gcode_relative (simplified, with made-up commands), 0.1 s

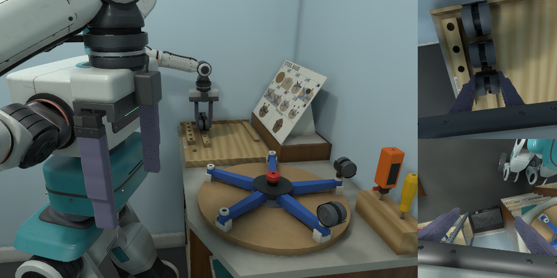R 300 -330 1122, 0 0 -100, 0 100 0, 128. L 165 651 848, 0 0 -100, 94 34 0, 47. Base. Camera 481 -667 1350, -20 90 -39, 98 22 0

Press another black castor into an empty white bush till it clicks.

T2 G91 G1 X2.2 Y-1.4 Z20.5 A0.0 B-0.1 C0.5 S37.3
